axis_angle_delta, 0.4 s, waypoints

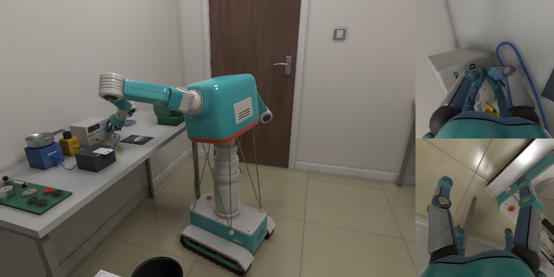R 177 -273 489, 0 0 -100, 0 100 0, 126, tips 0 -73 123, 72 0 123, 0 72 123, -72 0 123. L 518 374 814, 73 10 -68, -39 -76 -53, 2, tips 0 9 120, 1 0 121, 0 -6 122, -16 0 122. Base. Camera -729 1184 1277, 55 -76 -36, -82 -57 -4

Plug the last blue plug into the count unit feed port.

right position: 0.0 0.0 0.0; index: 0.0 0.0 0.0; ring: 0.0 0.0 0.0
left position: 1.1 0.4 -0.1; rotation: 0.50 -0.74 0.46 0.3; gripper: 0.0; thumb: 0.0 -2.9 -2.8; index: -3.9 0.0 -5.5; middle: 0.0 4.1 -5.5; ring: 4.3 0.0 -4.8
base: 0.0 0.0 0.0
